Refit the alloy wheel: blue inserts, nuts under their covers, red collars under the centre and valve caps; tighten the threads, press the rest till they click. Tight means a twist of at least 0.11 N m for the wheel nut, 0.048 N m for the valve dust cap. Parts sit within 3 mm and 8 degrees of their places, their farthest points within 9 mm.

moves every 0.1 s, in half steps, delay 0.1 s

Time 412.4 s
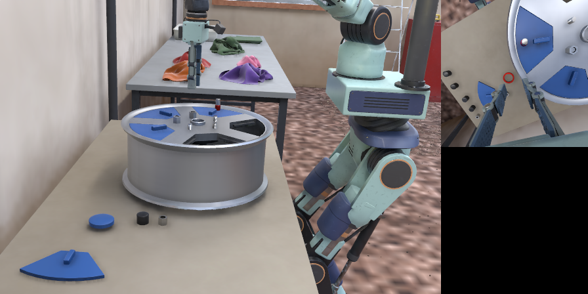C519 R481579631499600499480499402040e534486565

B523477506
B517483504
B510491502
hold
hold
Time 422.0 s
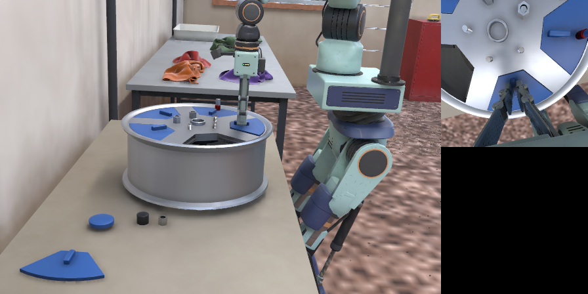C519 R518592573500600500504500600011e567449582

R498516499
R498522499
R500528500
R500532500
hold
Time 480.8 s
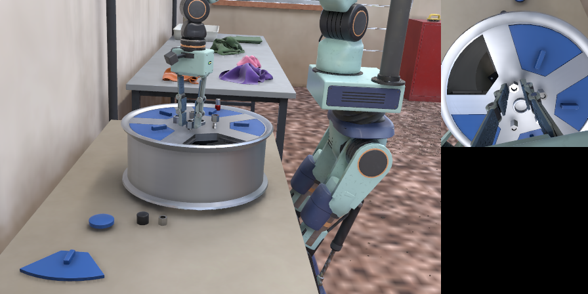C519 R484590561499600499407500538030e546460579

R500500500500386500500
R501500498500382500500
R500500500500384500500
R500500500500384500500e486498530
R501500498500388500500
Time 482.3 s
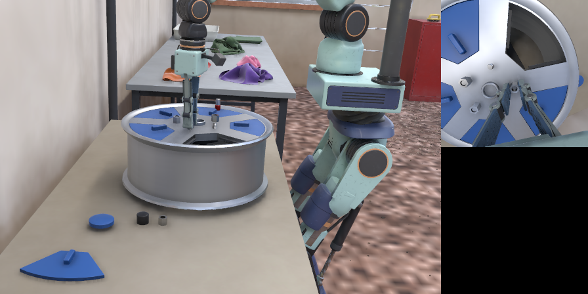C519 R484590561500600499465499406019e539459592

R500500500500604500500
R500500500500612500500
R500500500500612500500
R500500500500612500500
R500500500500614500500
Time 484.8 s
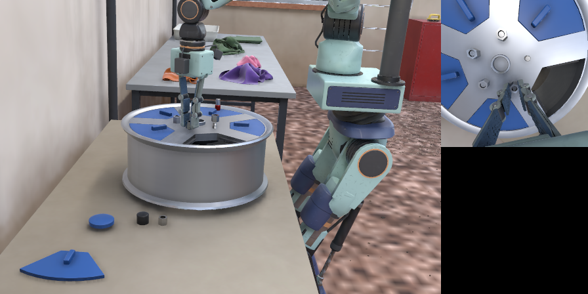C519 R484591560500600499580499441018e560478549

hold
hold
R500498503500476500512e500498500
R500498503500450500500
R500500500502420501500
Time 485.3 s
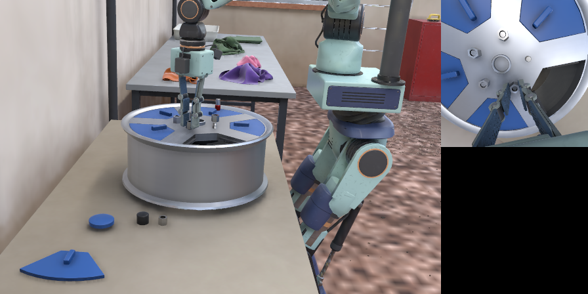C519 R484590560500600499586499449025e560478549

R501500498500396500500
R500500500500384500500e487470533
R500500500500384500500
R501500498501384498500
R500498500501384498500
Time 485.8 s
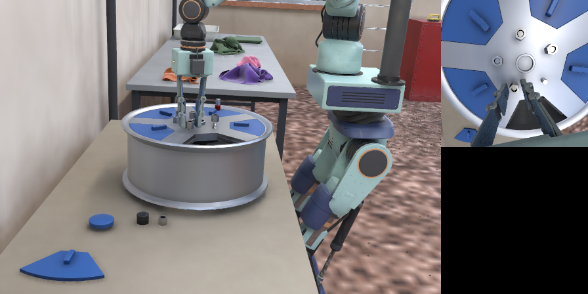C519 R484591560500600499594501534030e557471557

R500500500500386500500e485478532
R500500500500384500500
R500500500500382500500
R498500499500384500500
R500500500501386498500e484486533
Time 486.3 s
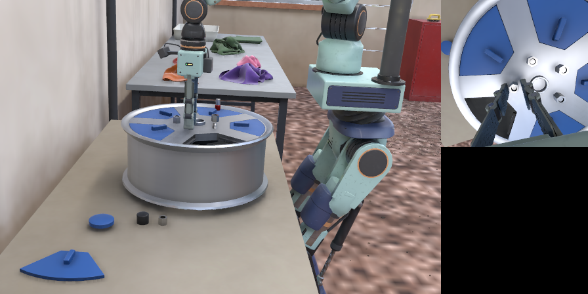C519 R484590561499600499502501600030e552465567

R500500500501382498500
R500500500498382499500e484488533
R500500500498382499500
R501500498500386500500
R498498499500384500500
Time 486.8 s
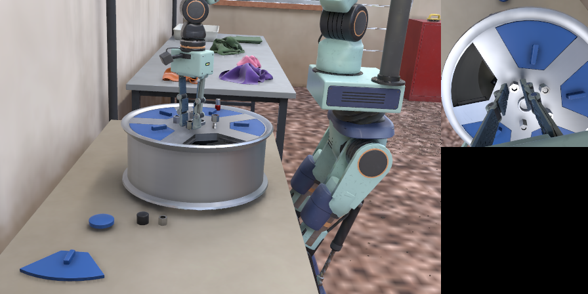C519 R484590561500600499412500547030e547461576

R500500500500384500500
R500500500500384500500e484494530
R500500500500386500500
R500500500500384500500
R500500500500384500500
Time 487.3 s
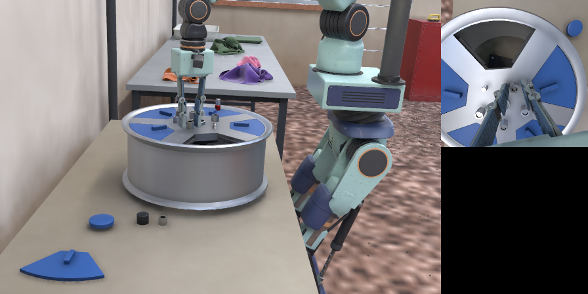C519 R484590561500600499412499453030e542459585

R500500500500388500500e486500527
R500500500500408500500
R500500500500436500500
R500500500500466500500
hold
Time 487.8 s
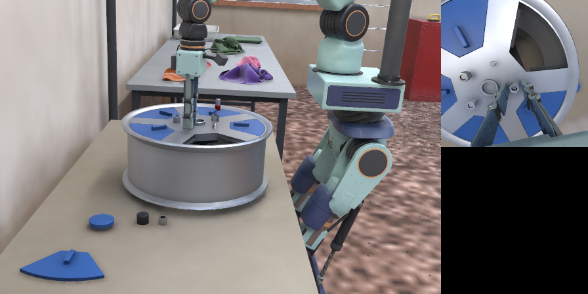C519 R483590561500600499485499401030e539459592

hold
R500500500500508500470
R500500500500520500500
R501500498500542500500
R500500500500566500500
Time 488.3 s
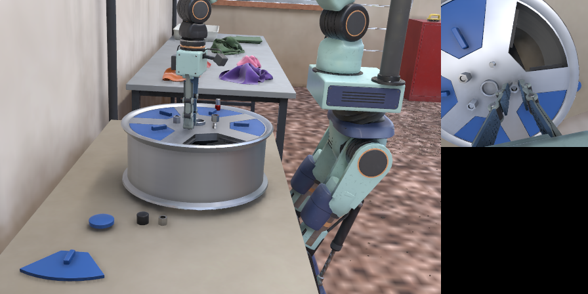C519 R484590561500600499476499403020e539459592

R500500500500588500500
R500500500500604500500
R500500500500612500500e519504464
R500500500500614500500
R500500500500612500500
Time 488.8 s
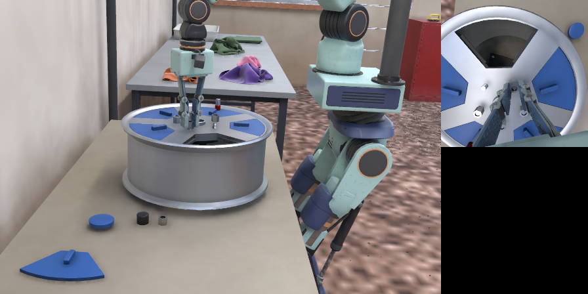C519 R484590561500600499414500450018e542460585

R500500500500610500500
R500500500500614500500e519506464
R500500500500614500500
R500500500500612500500
R500500500500614500500
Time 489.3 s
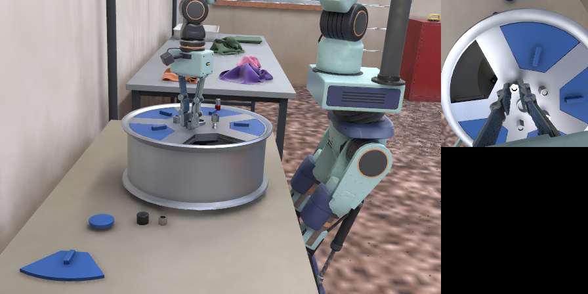C519 R484590561500600499414501550018e546461576

R500500500502614501500e521512463
R500500500502610501500
R502500501499610502500
R502500501500612503500e521518461
R502500501502612501500
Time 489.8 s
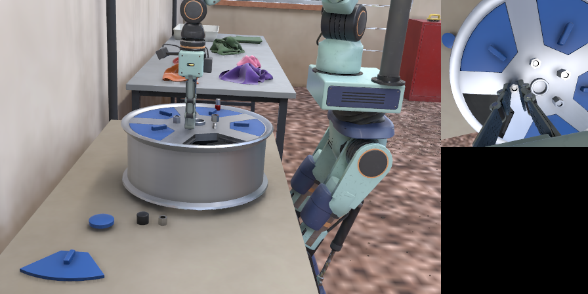C519 R484591560500600499513501599018e551464568

R500500503500612500500
R500500503500614500500
R500500503502614501500e520528459
R500500503502612501500
R502500501500612500500
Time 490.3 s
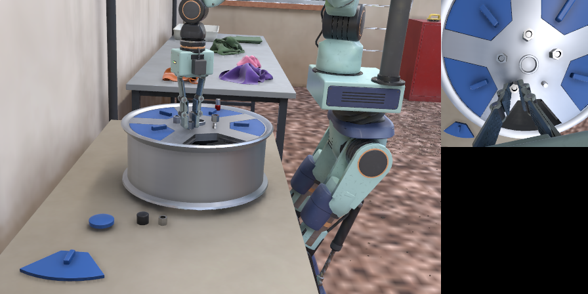C519 R484591560500600499593501537018e556471558

R500500503500612500500
R502500501502610501500e517534465
R502498501502588501500
R502498501500564500500
R502498501500536500500
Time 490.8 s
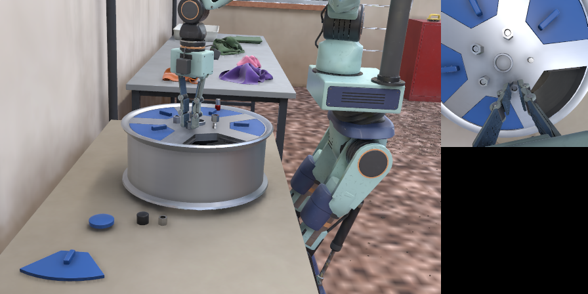C519 R484591560500600499585499447018e560478550

hold
hold
hold
R502498501502476501512
R502498501502448501500e495488509
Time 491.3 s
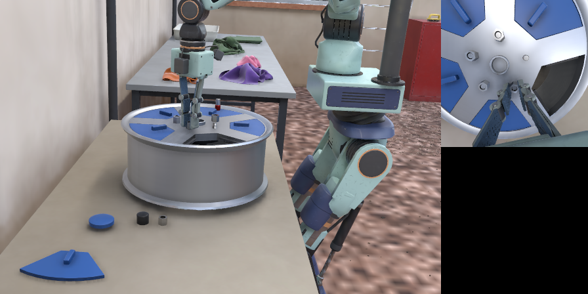C519 R484591560500600499580499440018e560479549

R502500501501418498500
R500502500501396498500
R498500499500386500500e485472532
R500500500500386500500
R500500500501384498500
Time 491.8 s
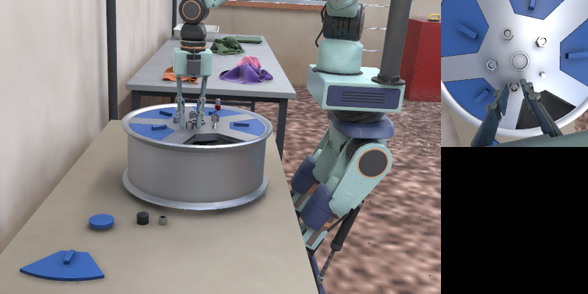C519 R484591560499600499597501524030e558473554

R500498500500384497500e483476535
R500500500498384499500
R500500500500384500500
R500500500500386500500e484482533
R500500500500382500500
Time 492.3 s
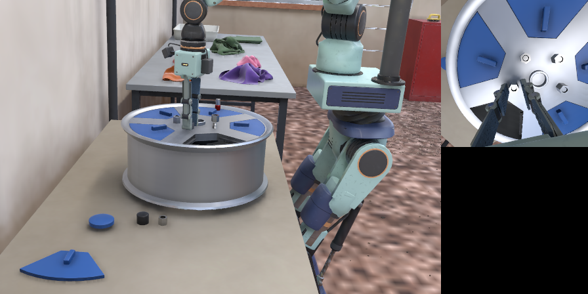C519 R484591560500600499524501597030e553466564

R500500500500384500500
R500498500501384498500
R500500500501384498500e482490532
R500500500500384500500
R500500500498386499500
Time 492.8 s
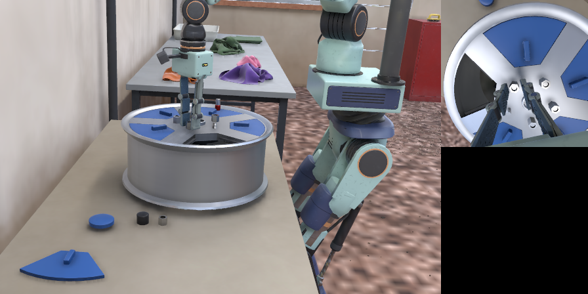C519 R484591561500600500424500565030e548462574

R500500500500384500500e482492532
R500500500500384500500
R501500498500386500500
R498500499500386500500
R498500499500386500500e485498529
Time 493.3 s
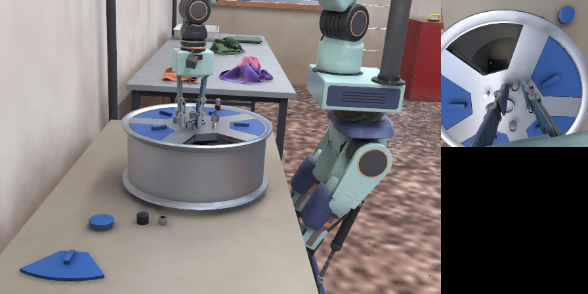C519 R484591561500600499407499463030e543460584

R500500500500384500500
R502500501500386500500
R500500500500410500500
R500500500500436500500
R500500500500466500500
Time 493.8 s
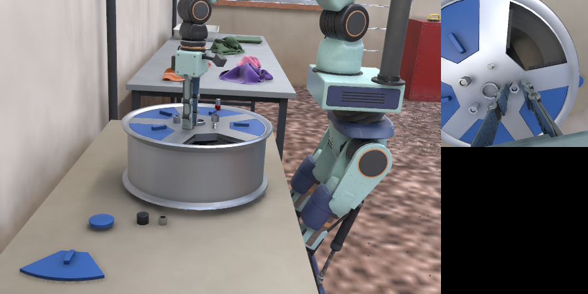C519 R484590561499600499478499402030e539459592

hold
hold
R500500500500510500470
R500500500500520500500
R501500498500542500500e509500482
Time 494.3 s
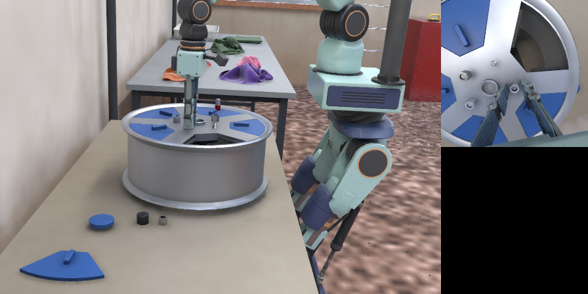C519 R484590561499600499485499401030e538459593

R500500500500566500500
R500500500500588500500
R500500500500604500500
R500500500500612500500e517504465
R500500500500614500500
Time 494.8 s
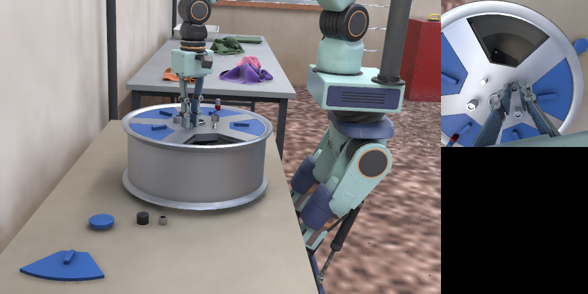C519 R484591561500600499420499441018e541459587

R500500500500612500500
R502500501500612500500
R502500501500612500500e519506464
R502500501500612500500
R502500501500614500500
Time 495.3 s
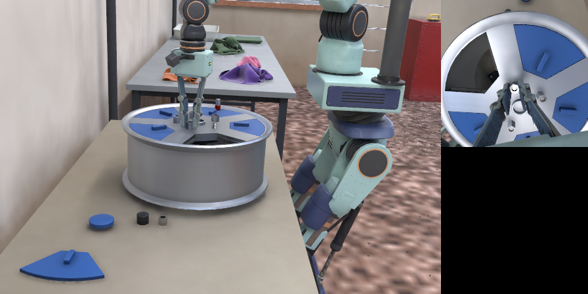C519 R484591560500600499409500541018e546461578

R502500501500612500500
R502500501500610500500e520512462
R502500501500612500500
R502500501502612501500
R502500501502612501500
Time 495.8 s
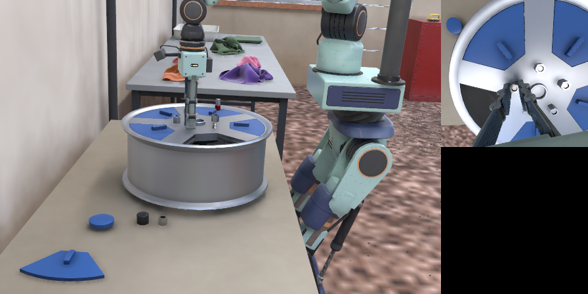C519 R484591560500600499492501600018e550464568

R502500501500612503500
R502500501502612501500e521522461
R502500501500614500500
R502500501502614501500
R502500501502612501500e520528462
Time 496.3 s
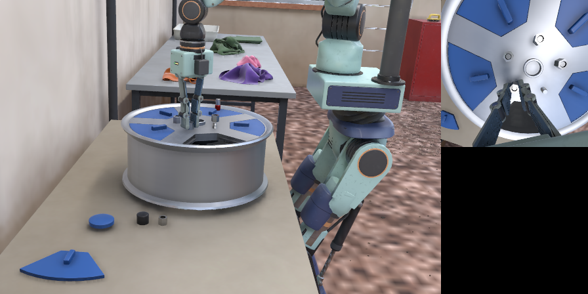C519 R484591560500600499583501555018e555469559

R502500501500612500500
R502500501502612501500
R502500501502608501500e519532467
R502500501500590500500
R502498501502564501500
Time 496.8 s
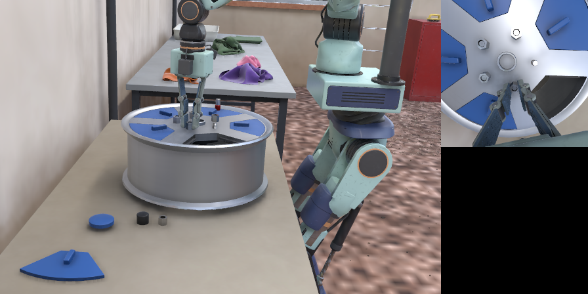C519 R484591560500600499591499458018e559477550

R502498501502534501500
hold
hold
R502498501500476500512
R502498501500450500500
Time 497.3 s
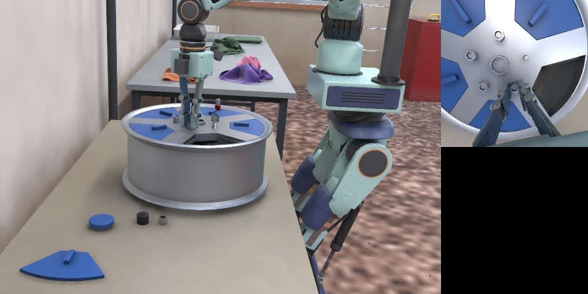C519 R484591560500600499580499440018e560479548

R502500501500420500500e495480516
R500500500500398500500
R500500500500388500500
R499500502500388500500
R500500500500390500500e488478528
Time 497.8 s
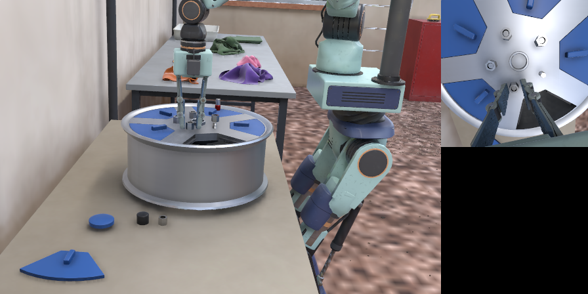C519 R484591560500600499598500521030e557473554

R498500499500388500500
R500500500500390500500
R499498502500390500500
R500500500501390498500
R498500499500388500500e485484529
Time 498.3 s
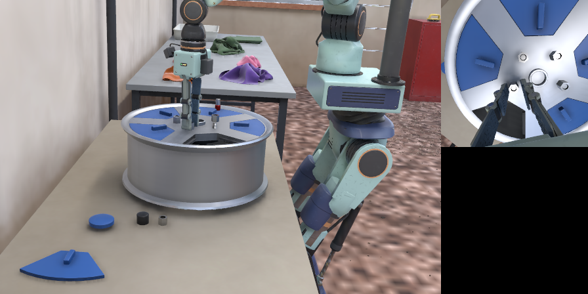C519 R484591561500600499531501595030e553467564

R500500500500388500500
R502500501500388500500
R500500500500390500500
R498500499500388500500
R500500500500388500500e484492530
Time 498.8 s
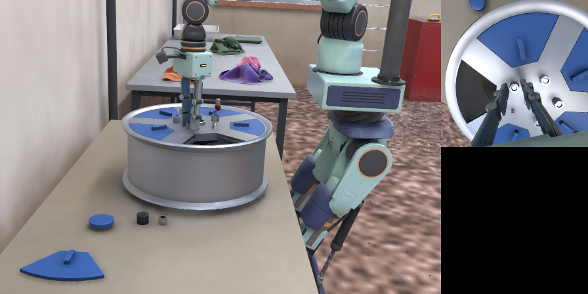C519 R484591561500600499433500574030e548462573

R500500500500388500500
R501500498501388498500
R500500500500392500500
R500500500500412500500
R500498500500438500500
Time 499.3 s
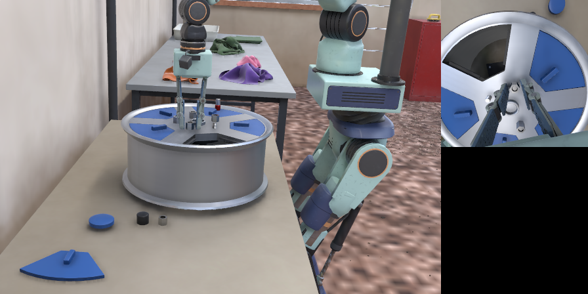C519 R484591561500600499402500482030e544460582

R498498499500466500500
R500500500
hold
hold
R500500500500510500470
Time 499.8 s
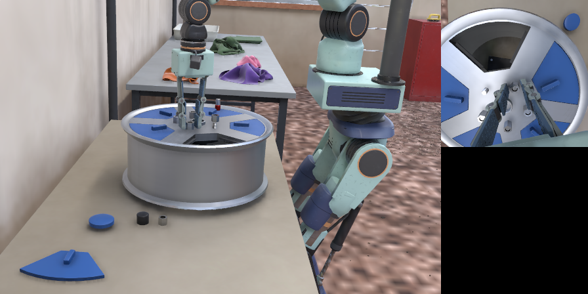C519 R484591561500600499408499461030e542460585

R500500500500520500500e504502488
R500500500500542500500
R500500500500566500500
R502500501500590500500
R502500501500606500500e517508465
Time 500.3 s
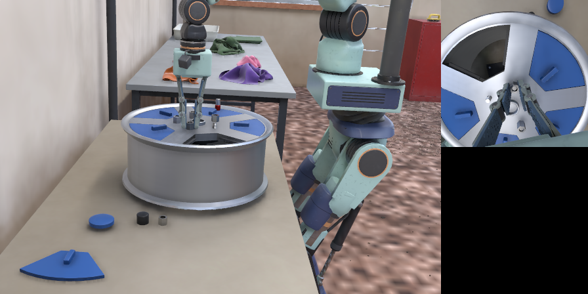C519 R484591560500600499400500500019e544460581

R502500501500614500500
R502500501500616500500
R502500501500616500500
R502500501500614500500e520514462
R502500501500616500500
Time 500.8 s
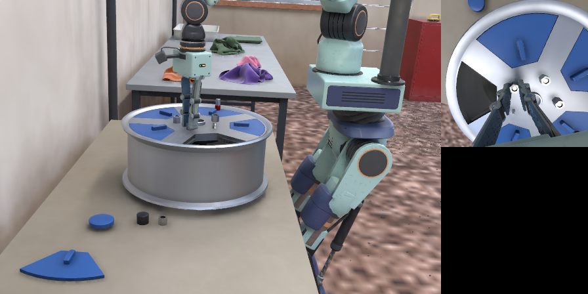C519 R484591560500600499452501588018e548463573

R502500501500614500500
R502500501500614500500
R502500501500616500500e521522461
R502500501500616500500
R502500501502614501500
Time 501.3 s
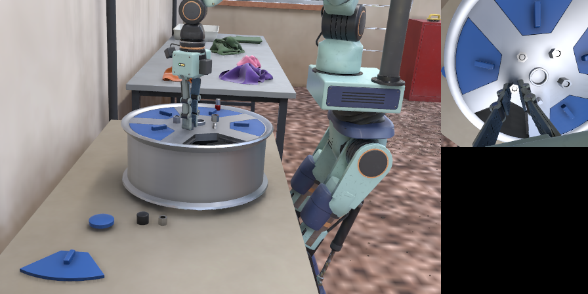C519 R484591560500600499556501583018e553468563

R502500501502614501500
R502500501500616500500e520528462
R502500501502614501500
R502500501502612501500
R502500501500594500500
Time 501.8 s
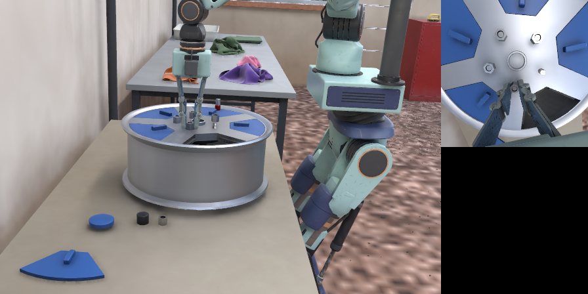C519 R484591560500600499600500490018e558475553

R502500501502572501500
R502500501502552501500
R502500501500538500500e508514486
R502500501500522500500
hold
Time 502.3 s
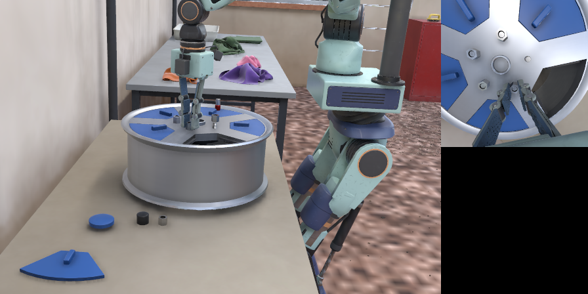C519 R484591560500600499581499442019e560479548

hold
R500500500500504500510
R500500500500504500508
hold
hold
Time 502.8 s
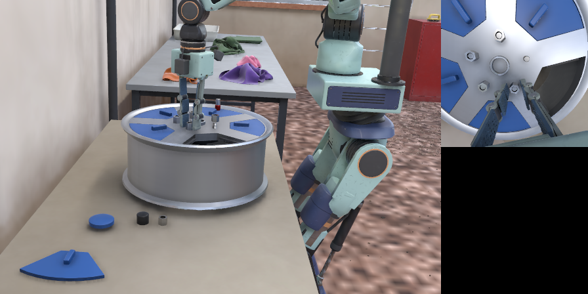C519 R484591560500600499580499440027e560480548

R500496500
R500480500
R500464497
R495460483500498500500
R490466464502496501500
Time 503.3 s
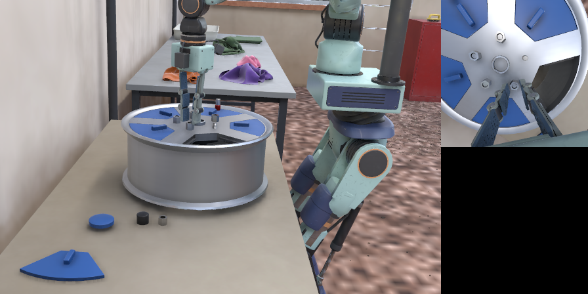C519 R484586560500600499579499439027e562478549

R482478432503490500500
R472486404504482498500
R467494387504480498500e484548475
R466502386506480499500
R469516388503478500500
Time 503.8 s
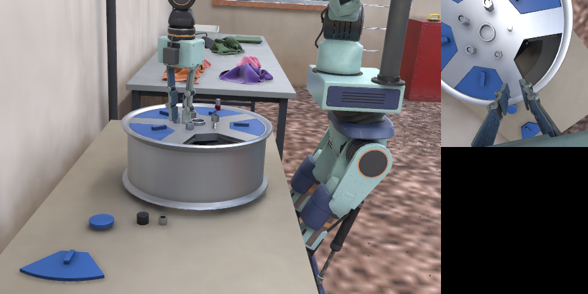C519 R478581537501600503587501451027e561484545

R470534394503478500500
R471562408503478500500
R477588426501478498500
R485606452501480498500e462586493
R490616474501480498500e469588493
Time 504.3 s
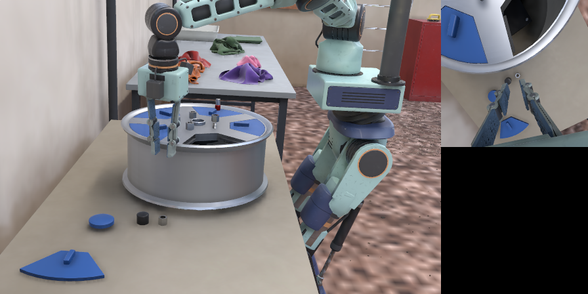C519 R471596512501600508595501469027e550504541

R495620491501478498500
R498614503501480498500
R499592507500488500500
R499564507500494500500
R499532504
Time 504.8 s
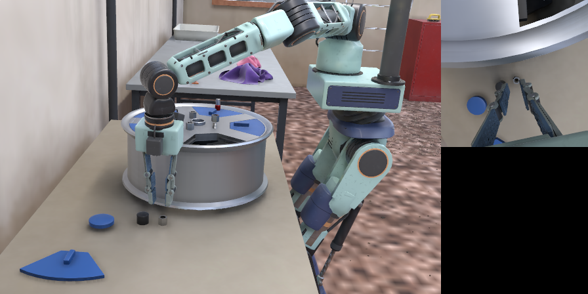C519 R471625511502599511599500484027e543524541

hold
hold
hold
R505508497500496500500
R512518494500492500500
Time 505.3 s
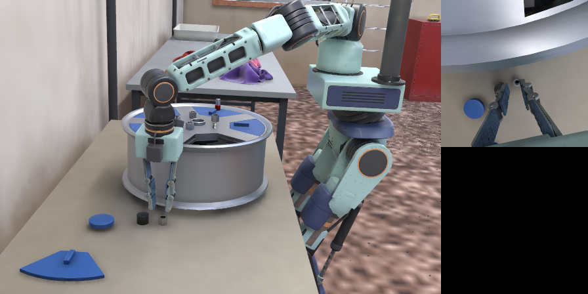C519 R470627512502599511599500485027e542526542

R510522497
R503522500
R498524503
R500526503
R500520503
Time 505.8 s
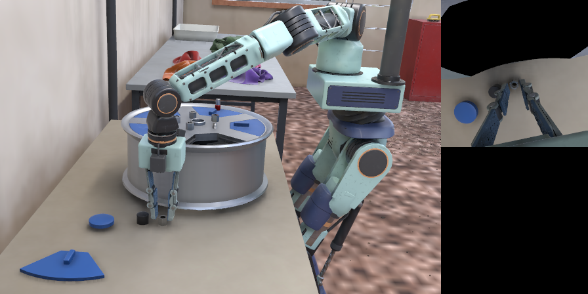C519 R472633511501599511599500488027e543529541

R500512500
R500504500
hold
hold
hold
R500500500500500500473
